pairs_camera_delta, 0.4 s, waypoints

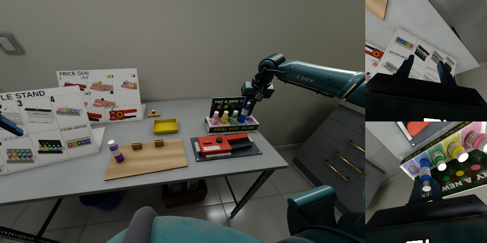R 320 -83 596, 7 53 84, -98 -11 15, 21. L -483 40 319, -20 57 80, -81 37 -46, 60. Base. Head -15 38. Camera 1320, 0 -78 -62

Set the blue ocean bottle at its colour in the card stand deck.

R: position x=+0 y=+28 z=+22 rotation rx=+0.1 ry=+0.0 rz=+0.0 grip=-5 | L: position x=+0 y=+0 z=+0 | base forward=+0 left=+0 turn_left=+0.0
